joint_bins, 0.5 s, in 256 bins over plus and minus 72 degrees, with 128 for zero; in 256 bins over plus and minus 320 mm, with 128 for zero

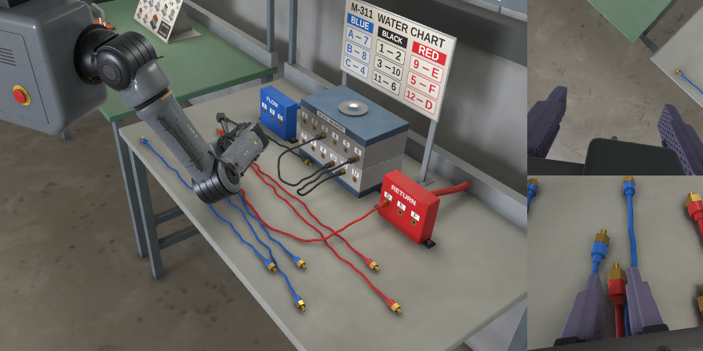R joints 2 33 -14 91 -57 -6 -164, 451 -165 805, 34 73 -59, 91 -42 -1, 25. L joints 143 -3 132 71 78 61 -144, 535 396 1315, 0 0 -100, 0 -100 0, 94. Torso joints 463. Base. Camera -764 -975 1771, 72 36 -59, 44 -90 -1

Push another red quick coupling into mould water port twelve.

128 128 127 127 129 128 126 0 128 128 128 128 128 128 128 255 128 128 128 128
